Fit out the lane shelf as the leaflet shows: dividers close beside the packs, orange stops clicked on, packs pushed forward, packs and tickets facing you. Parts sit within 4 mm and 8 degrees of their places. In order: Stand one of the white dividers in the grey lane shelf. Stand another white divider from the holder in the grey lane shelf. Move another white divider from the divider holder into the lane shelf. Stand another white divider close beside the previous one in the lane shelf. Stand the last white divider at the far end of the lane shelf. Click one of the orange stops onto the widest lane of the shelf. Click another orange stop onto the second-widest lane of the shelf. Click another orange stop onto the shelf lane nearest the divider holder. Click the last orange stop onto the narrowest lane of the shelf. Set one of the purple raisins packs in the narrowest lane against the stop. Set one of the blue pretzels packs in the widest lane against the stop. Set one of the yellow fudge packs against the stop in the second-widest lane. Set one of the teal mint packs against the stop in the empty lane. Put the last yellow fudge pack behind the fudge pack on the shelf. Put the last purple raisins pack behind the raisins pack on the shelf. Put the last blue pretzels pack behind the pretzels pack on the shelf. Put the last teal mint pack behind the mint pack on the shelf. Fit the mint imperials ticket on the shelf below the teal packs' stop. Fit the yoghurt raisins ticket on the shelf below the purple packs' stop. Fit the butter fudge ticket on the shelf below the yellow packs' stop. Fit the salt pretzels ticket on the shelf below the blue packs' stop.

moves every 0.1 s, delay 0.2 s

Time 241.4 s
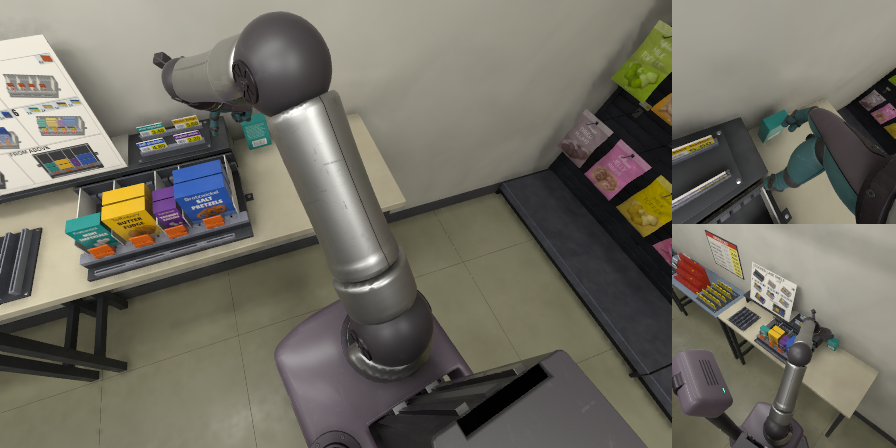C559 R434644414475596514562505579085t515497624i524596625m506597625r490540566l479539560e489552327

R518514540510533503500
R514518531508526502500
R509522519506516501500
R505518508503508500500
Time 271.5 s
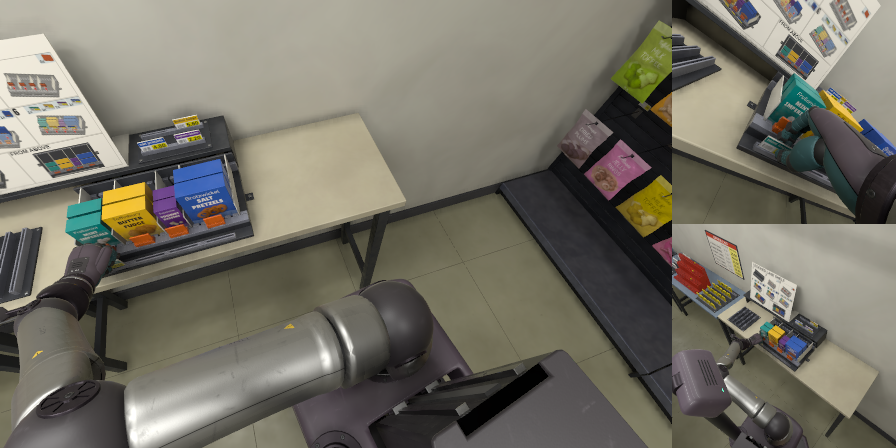C559 R368673324488594532477466591002t514539624i524555626m506557626r490543556l478542551e448586245

Ri500503499m500504500r500499504l500498505
Rm500499501r500497504l500499503
Ri500498500r500497504l500500502
R501497500r500498504l500501503
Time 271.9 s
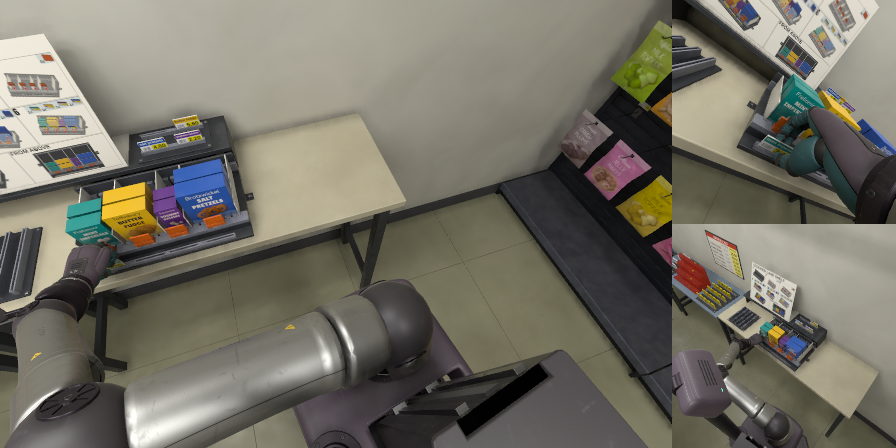C559 R368672324488594532477466591014t514534624i524563625m506563625r490542560l478539555e448586245

R501489500r500500502
R501479500r500500502e505484505
R501464500l501500501
R502452501r500500502
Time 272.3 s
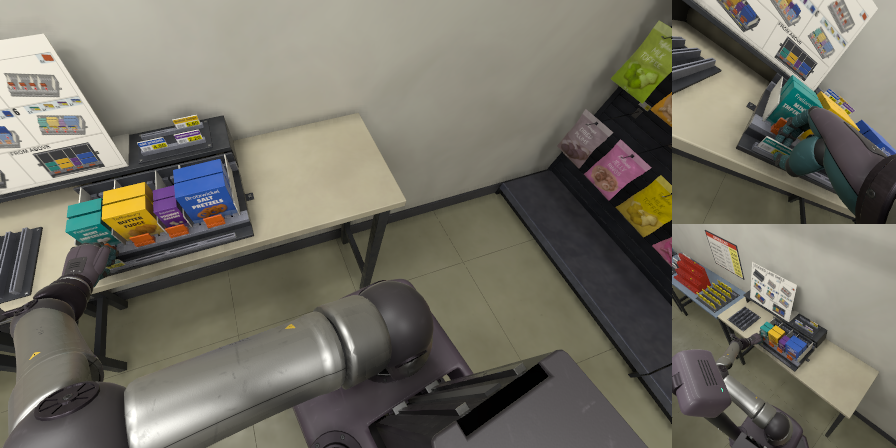C559 R368671324488594532477466591012t515534624i524561625m506561626r490540564l478540558e448585245

R504443505r500501501
R507440512499500500500l500499501
R513446526498500499500
R519457540497499499500
